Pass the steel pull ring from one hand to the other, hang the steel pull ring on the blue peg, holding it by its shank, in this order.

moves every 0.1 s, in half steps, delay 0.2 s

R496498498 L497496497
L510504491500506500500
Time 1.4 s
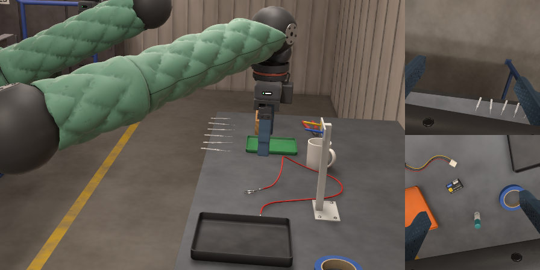C521 R533600497500600500518500598110e438562414 L411590708500600500519500598110e464545598

R497498501502500501500 L529514482500516500495
R497498503504500502500 L551526469500526500500
R498498506504498502500 L566534460500534500500
R498498506505498504500 L574540455500538500500
R496498509505498504496 L577542454501538498495
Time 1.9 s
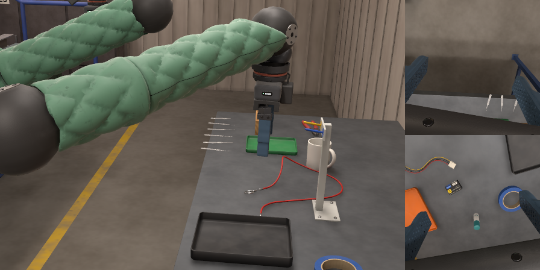C521 R533600498499600501518499598110e438563414 L418595704500600500531500595105e466547592

R495498511505500504500 L576542455501538498500e506528421
R495498513506498502500 L576540455500540500497e503524424
R495498513507498505500 L576540455500540500500e503530428
R497498514507498505497 L574540455500538500497e504534432
R497502514509498506500 L576542455501538498500
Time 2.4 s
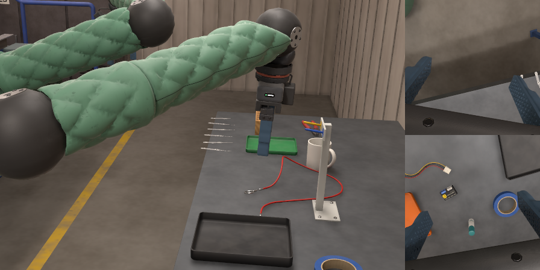C521 R533600501496600506517495598106e439565416 L439606693499600500562500578097e467551573

R497502514509498506500 L578540456501540498497
R497500514509498506500 L579542454501540498500
R496498516507498505496 L576540455500538500497
R496498516507498505500 L576540455498538499500
R496498516507498505500 L576540455498540499497
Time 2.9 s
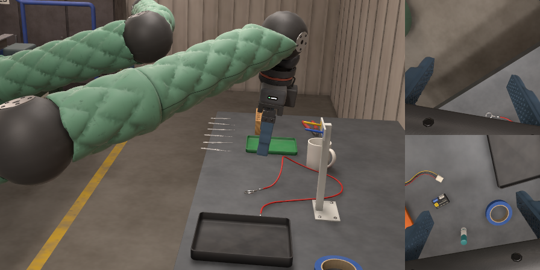C521 R533601505490599512516489598099e441567418 L460618681500600500585500552088e467558558

R497500514509498506500 L576540455501540498500e496530455
R497500514509498506497 L577540454501538498497e496528457
R497500514507498505500 L574538455501538498500
R496498516507498505500 L576540455500538500497
R496498516509498506500 L576542455500538500500
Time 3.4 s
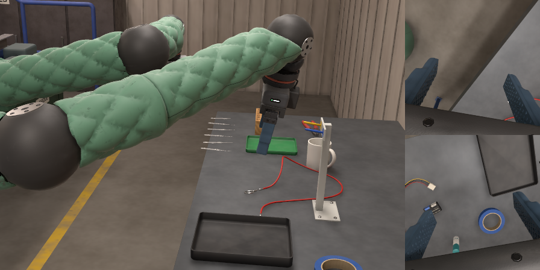C521 R533602509485597518514484598096e442570421 L480629670500600500598500520082e465563547

R497500514509498506497 L576540455501540498500
R497500514507498505500 L579540454499540497500
R497500514507498505500 L576540457500538500494
R496498516509498506500 L576542455500538500500e503534486
R497498514509498506497 L576540455501540498500e503530488
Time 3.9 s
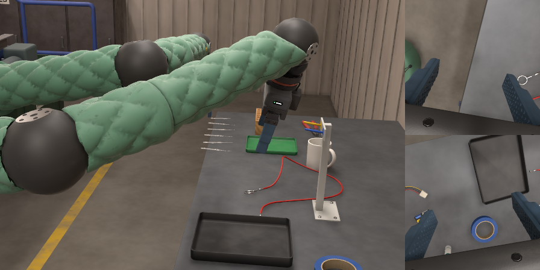C521 R533602513480595524514478597093e444573423 L501641659500600500599500485073e465570539

R495498513507498505500 L579540454499540497500
R495498513507498505500 L579540454501540498495
R497500512507498505500 L576542455501538498500
R498498510507500505497 L576544455501538498497
R496498509505500504500 L573550458500538500500
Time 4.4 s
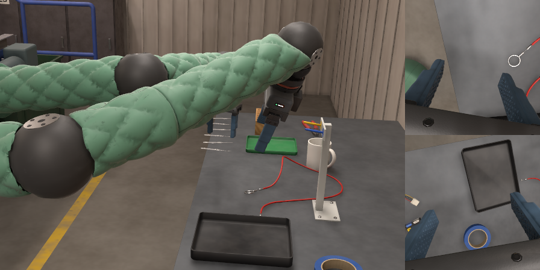C521 R533603517475592530513473595090e446576426 L521652647500600500587501451068e465576536

R494498509505498504500 L574560456500540500496
R495498507 L570570459499538497500
R498498506504500502500 L563578463499536497500
R496496505504500502500 L549572470501530498500
R495496502 L534556479501522498500e511544520
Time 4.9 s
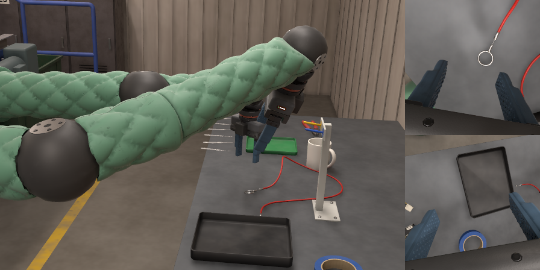C521 R533603519472590533513470594087e447578428 L541669637500600500566500425061e467586536

R495496502 L518534488501512498500
R496496500 L506512496
hold
L498494499498500499500
hold
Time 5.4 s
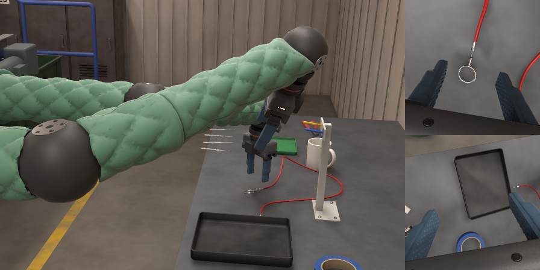C521 R533603520471589534513468594087e447578428 L548680633500600501555500417061e468593538

hold
L497496497
hold
R493494497
hold
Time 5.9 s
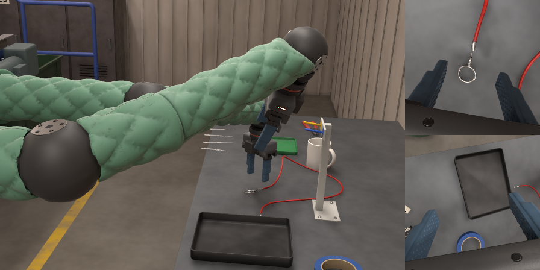C521 R533603520471589534513468594087e447579428 L548680633500600500555500417061e468593538

hold
L498496499
hold
L499500502500500500478
L510514508
L519530516502500501460
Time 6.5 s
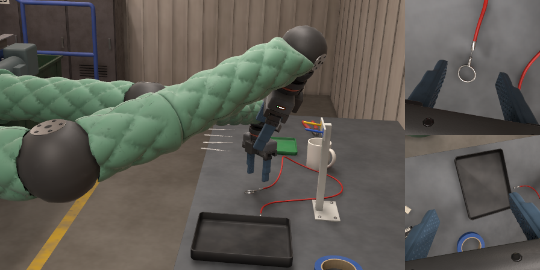C521 R533603520471589534513468594087e447578428 L548680633500600500555500417061e468593538

L522542520502500501468
L518544518501500498487
L511540511
L502528505
R495494496502500501500 L496512498
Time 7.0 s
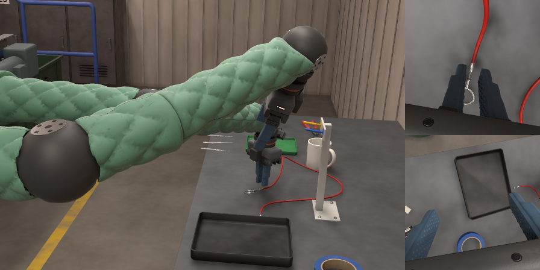C521 R533603520471589534513468594087e447578428 L552688637500600500555500416017e471599545

hold
L497498497
L498498499500500500483
hold
hold
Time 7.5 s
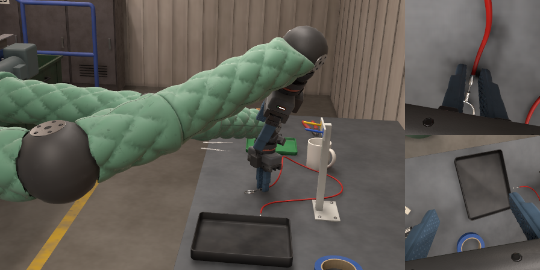C521 R532603520471589535513468594087e447579428 L553693637500600500555500417017e471601546

hold
hold
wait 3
L498472499
L498442499
L497408497498500499500
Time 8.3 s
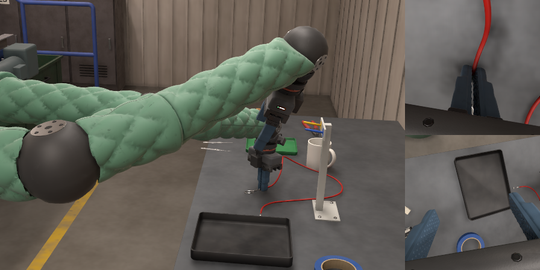C521 R533603520471589535513468594087e447579428 L553693638500600500555500417005e471601546

L494394493496498500500
L488386487491496501500
R495498502500500500495 L480390475485494500500
R494502519507498505500 L467406459475492498500e490432503
R492504540514496512489 L458422444468488498500e490434503
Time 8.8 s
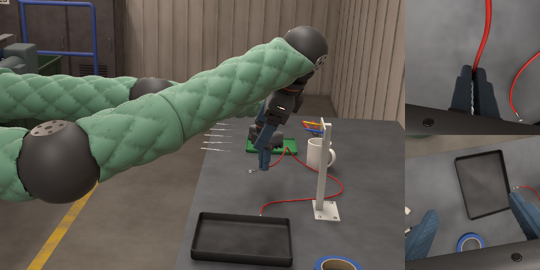C521 R532603520471589535513468594087e447579428 L552672636500600497556497417005e470589544

R489508560523494518500 L454434438464486498500e488438502
R486508572526492521493 L453442436463486500500e488446502
R484510578530490523500 L452442437463488500500e488448504
R484508578530492523492 L452442437463488500500e485446505
R484508578530492523500 L450440437461486499500
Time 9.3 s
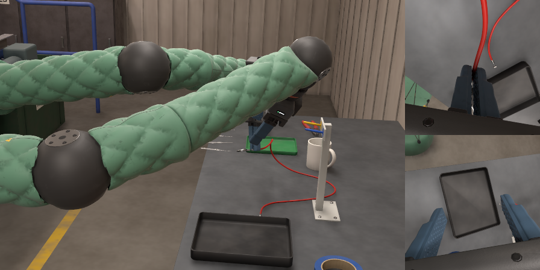C521 R531604532459579545514457589068e450586436 L542653623504596471564475427005e465569541

R484506576530492523493 L449440439464486498500e480434511
R484506576530492523500 L451440439464488498500e476420523
R484506576531492524493 L452438437464488498500e469404535
R484506578531492524500 L452438437461488499500e469416533
R483508575530492523489 L453438440463486500500e472438521
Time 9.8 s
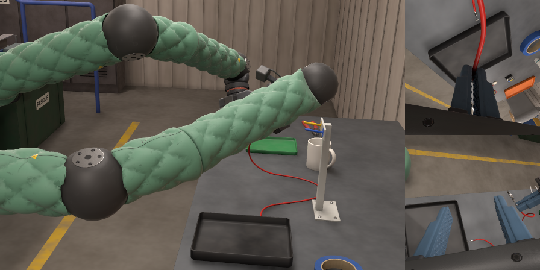C521 R528607551441556559518439577053e454599452 L531639608510582443571454446005e458549540

R473510578526492521500 L454440443464488498500e472442521
R463514582522494520495 L457440442466488499500e465426540
R456510566514496512500 L464450455472490500500e473438541
R458508546 L472462467478492500500e485468526
R475502520504500502500 L482478480
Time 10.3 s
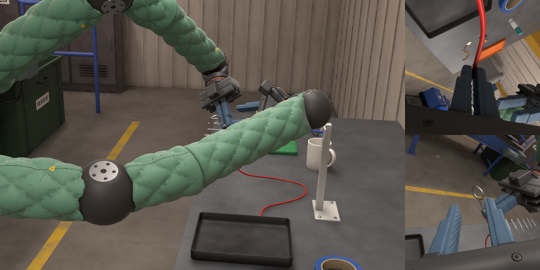C521 R523610572429528564527426562030e455612469 L519625593519560422575440472005e446526546

hold
hold
hold
R494496498
hold
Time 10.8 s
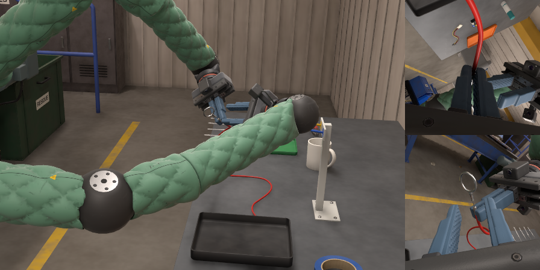C521 R518612579427523565529425559030e455616471 L516620589521552417576438480005e442520548

L494492498
L493492495
L495492496
hold
hold
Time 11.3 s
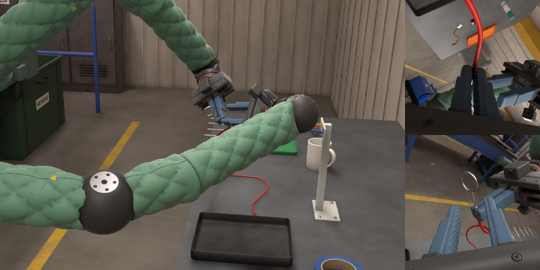C521 R518612579428523565529425559030e455617470 L516620589521552417576438480005e442519548

hold
hold
hold
hold
hold
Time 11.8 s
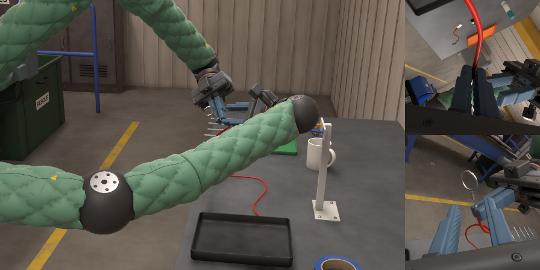C521 R518612579427523565529425559030e455617470 L516619589521552417576438480005e441519548

hold
hold
hold
hold
hold
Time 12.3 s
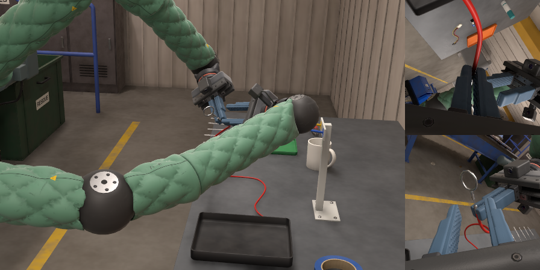C521 R518612579428523565529425559030e455617470 L516619589521552417576438480005e441519548

hold
hold
hold
hold
hold
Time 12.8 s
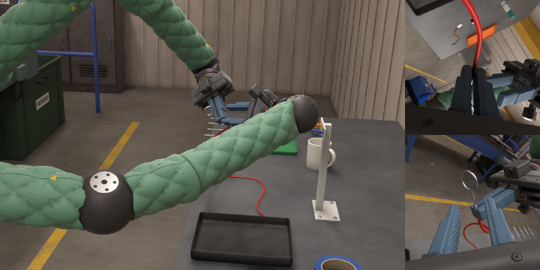C521 R518612579428523565529425559030e455617470 L516619589521552417576438480005e441519548

hold
hold
hold
hold
hold
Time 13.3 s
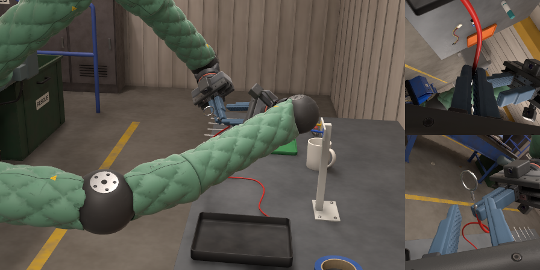C521 R518612579428523565529425559030e455617470 L516619589521552417576438480005e441519548

hold
hold
hold
hold
hold
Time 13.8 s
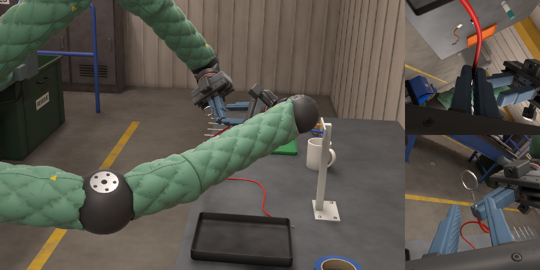C521 R518612579428523565529425559030e455617470 L516619589521552417576438480005e441519548

hold
hold
hold
hold
hold
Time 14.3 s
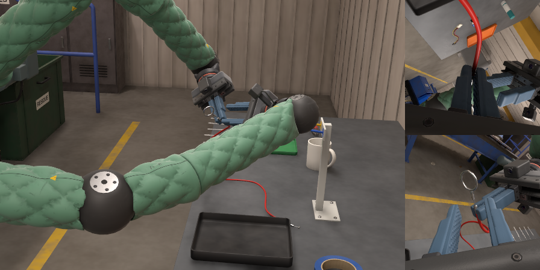C521 R518612579428523565529425559030e455617470 L516619589521552417576438480005e441519548

hold
R485502511500502500496
R474508526500502500491
R468512532500502500500
R466510531499502502497
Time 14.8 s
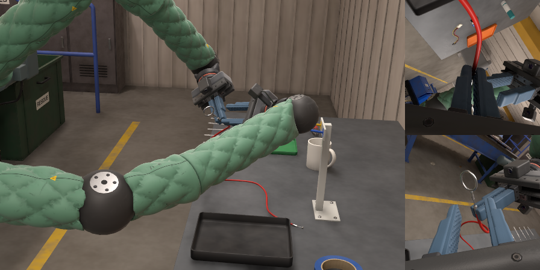C521 R517612579428523565529425559028e455617470 L516619589521552417576438480005e441519548

R471508525e497510514
R475504518
R484500507
hold
R496496498
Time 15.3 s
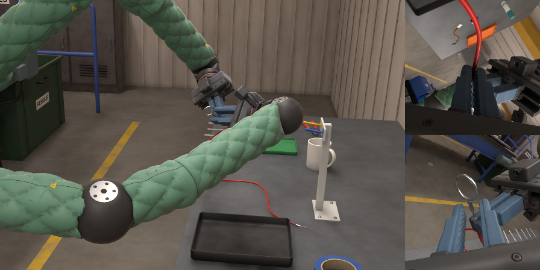C521 R511615587428523566530425559018e454621469 L516619589521552417576438480005e441519548

R498494499501500498482
R496496498
hold
hold
hold
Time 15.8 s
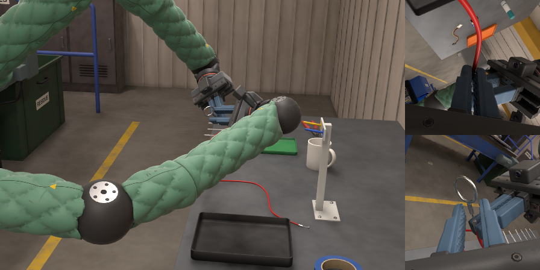C521 R510615587429523566530425559011e454621469 L516619589521552417576438480005e441519548

hold
hold
L496496498
hold
hold
L496496498498500499517
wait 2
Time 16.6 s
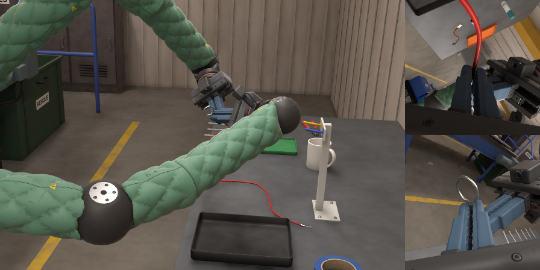C521 R510615587428523566530425559004e454621468 L516619589521552417576438481005e441519548

hold
L495490507503500499503
L490480524
R500496500501504503500 L483466547500500500504
R506496502503512508500 L479454567
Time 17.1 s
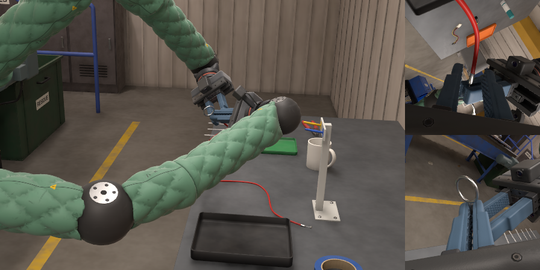C521 R510615587428523566530425559004e454621468 L515619590522552417576438481025e441519548

R513498505506522513500 L477448577500500500504
R520500504507530516500 L477446579
R523502503506534517500 L478454565
R524500503508534518500 L482464549e503488555
R524500503508534518500 L489476528e501488550
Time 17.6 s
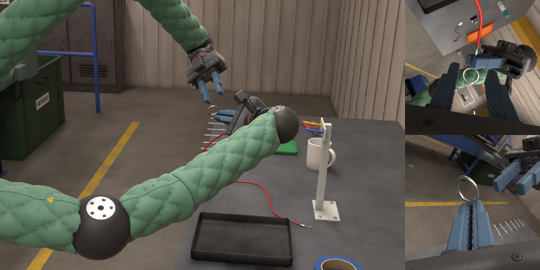C521 R514616589439515577546427550004e453626464 L511607608522552417576438481033e441514558

R524500505507534520500 Le505496535
R524500503507534520500 L496496500500502500503
R524502503508534518500 L497498497
R527504502508536518500
R526502504508536518500
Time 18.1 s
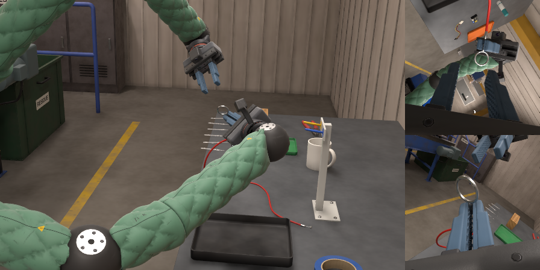C521 R521617590463501593570435529004e450636454 L509604613521552417576438480034e438509566

R525500502506534517500e490526483 L496496500
R525500502506534517500e492522484 L496496500
R527500502505534519500e492520488
R530504501507534520500e490522492
R531502504508534518500
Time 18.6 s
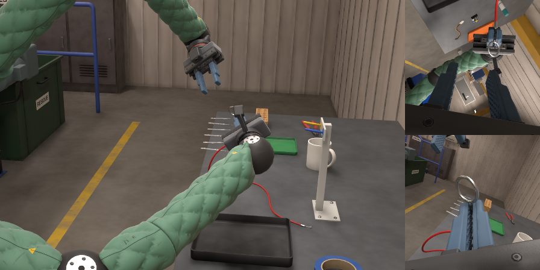C521 R528618592493492599585447501004e447644446 L509604614521552417576438480036e438510567

R534502507506534517500
R539502511506536517500
R539500511508536518500
R539504511508534518500
R541502510505534519500
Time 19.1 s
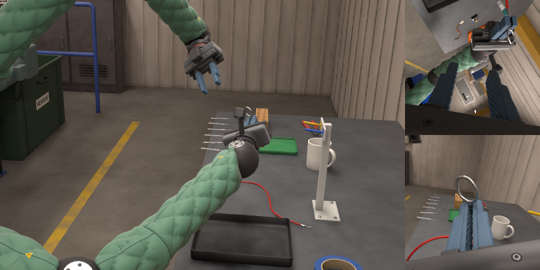C521 R538620594525488596588462472004e446645443 L509604613521552417576438480036e439510567

R540500512505534519500
R540500512505536519500
R539502511506534517500
R537502511506534517500
R537504509505534519500e516454545
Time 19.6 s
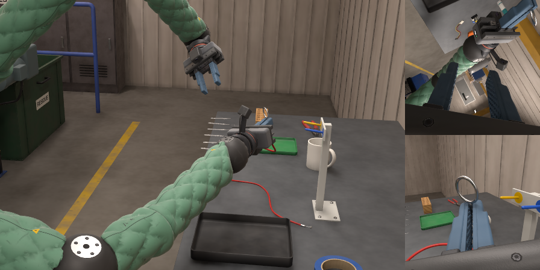C521 R549622597554489583581479445004e449635445 L509604613521552417576438480036e439510566

R537504509505536519500e515456554
R539510509505534519500
R545516507506534517500
R543528505505528515500
R534540501503518510500
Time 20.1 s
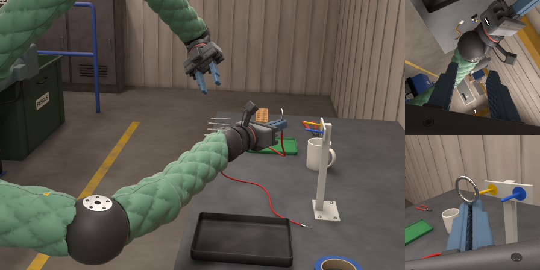C521 R560624600577497563563495423004e453622454 L509604613521552417576438480036e438510566

R521534496
R508516497
hold
hold
L496496498
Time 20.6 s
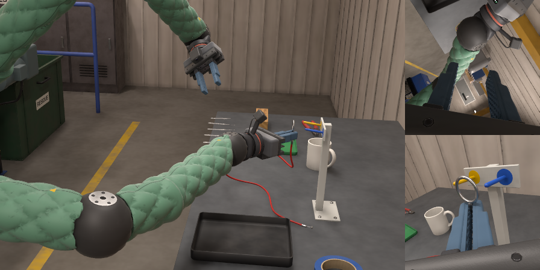C521 R567632600584500554554500416004e454624463 L509604613521552417576438480036e438510566

hold
hold
L499498497
R499494497 L499498497
hold
hold
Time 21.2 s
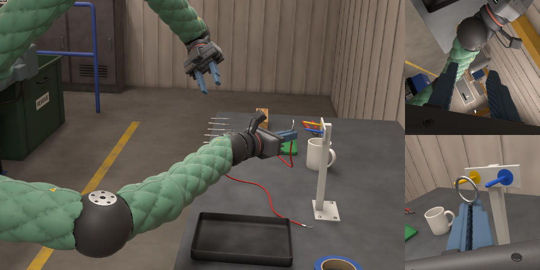C521 R567632600584500554554500416004e454624463 L509604614521552417576438480036e438510566

hold
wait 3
R517504496499498502500
R535512495497496503500
R543512494497496503500
R539508494
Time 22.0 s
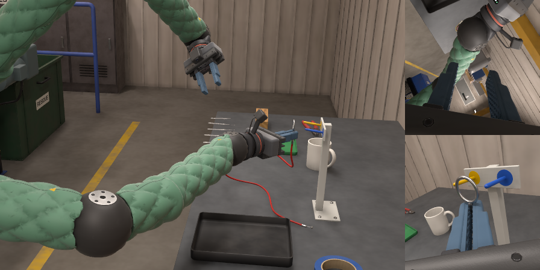C521 R568632600584501555555500416004e454624463 L509604613521552417576438480036e439510566

R535506495
R533504494500500500500
R529504492
R524506495
R519508495
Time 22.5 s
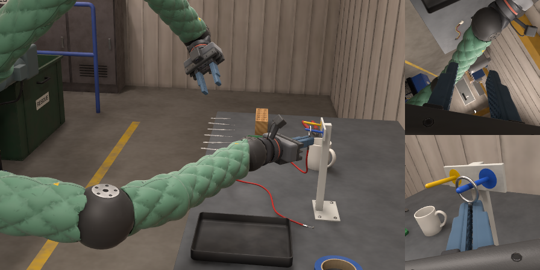C521 R580636599583503556556500417004e454624469 L509604614521552417576438480036e438510566

R512510496500500500510
R506504496
hold
R499502497
hold
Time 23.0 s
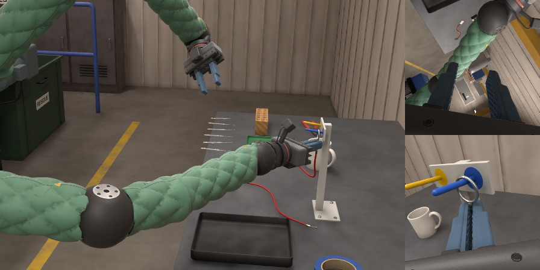C521 R584638598582503557557500418007e453626473 L509604613521552417576438480036e439510566

hold
hold
hold
hold
hold
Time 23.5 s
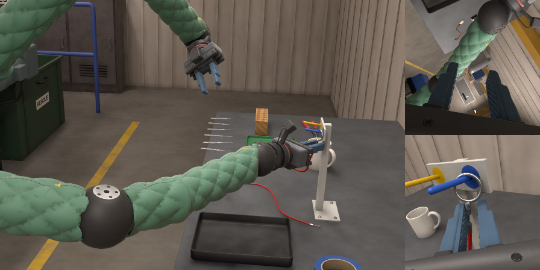C521 R585639598582503557557500418014e453626474 L509604613521552417576438480036e439510566

hold
hold
hold
hold
hold
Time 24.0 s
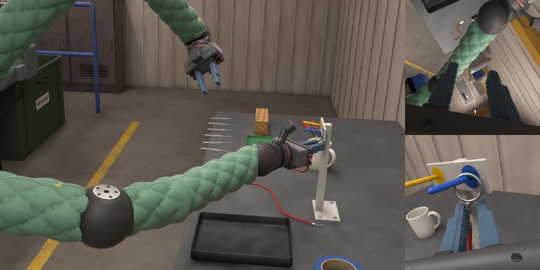C521 R585639598582503557557500418014e453626474 L509604613521552417576438480036e439510566

hold
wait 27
R496498500500500500517
hold
hold
R494498500
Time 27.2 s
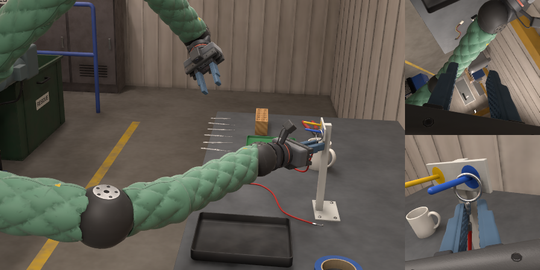C521 R585639598582503556556500417014e453626474 L509604613521552417576438480036e439510566

R494500500500500500520
hold
R496496500498500499520
hold
R494492498500500500500
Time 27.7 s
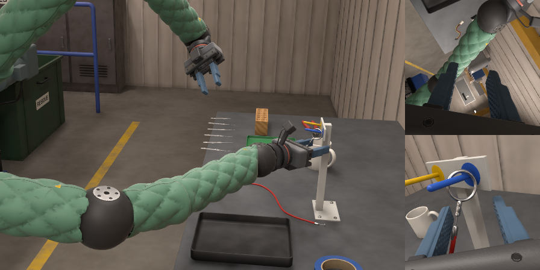C521 R585639598583503556556500417060e453627474 L510604614521552417576438480036e439510566

hold
hold
hold
hold
hold
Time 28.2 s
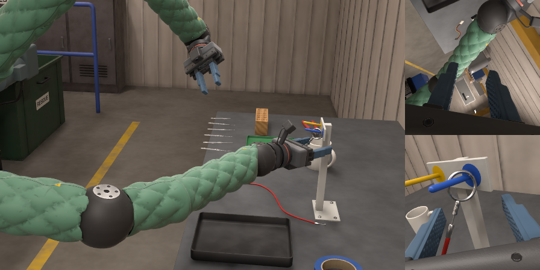C521 R585639598583503556556500417070e453626473 L509604613521552417576438480036e438510566

hold
R496492498
hold
R496492498
hold
hold
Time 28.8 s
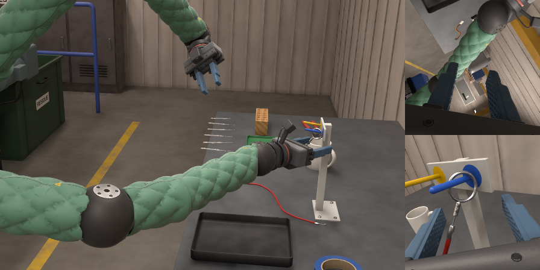C521 R585639598583503556556500417070e453626474 L509604613521552417576438480036e438510566

R477494487
R459494473
R443492455
R433490451
R422490447 L497496497
R420492446
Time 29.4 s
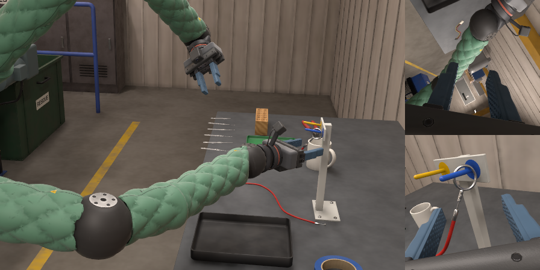C521 R576638593583503556556500417070e453626463 L509604613521552417576438480036e438510566

R433494453
R450494465
R471496482 L497498501
hold
hold
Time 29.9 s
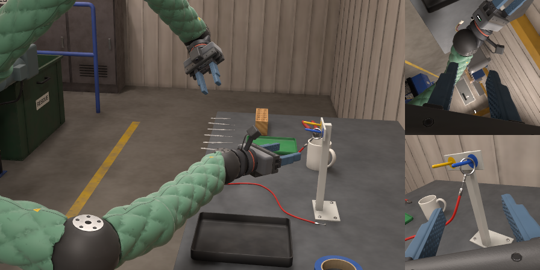C521 R560637582583503556556500417070e451625442 L509604613521552417576438480036e439510566

hold
hold
L497494497
hold
L496496498
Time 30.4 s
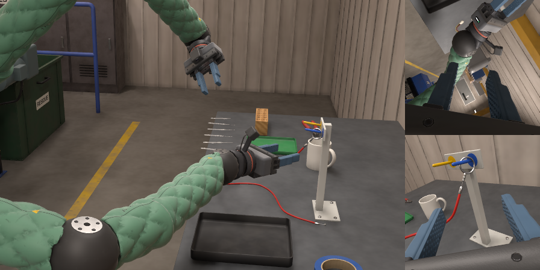C521 R560638581583503556556500417070e451625441 L509604613521552417576438480036e439510567

hold
hold
hold
hold
hold
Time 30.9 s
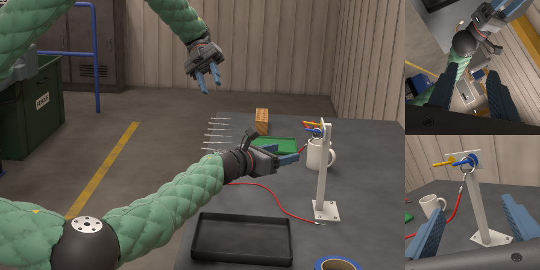C521 R560638582583503556556500417070e451625441 L509604614521552417576438480036e439510567

hold
hold
hold
